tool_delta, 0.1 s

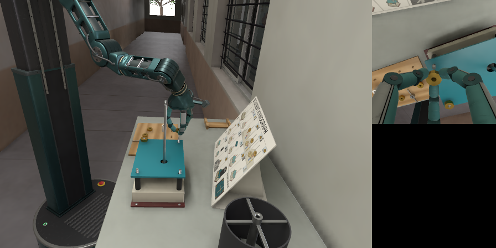R 0 414 796, -1 100 1, -73 0 -69, 22, tips 0 -19 152, 16 9 152, -17 10 153. Base. Camera 586, 3 44 90, 100 -6 0

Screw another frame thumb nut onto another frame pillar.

R499500500500501500485t500508496i489493494m512493494 B500500500
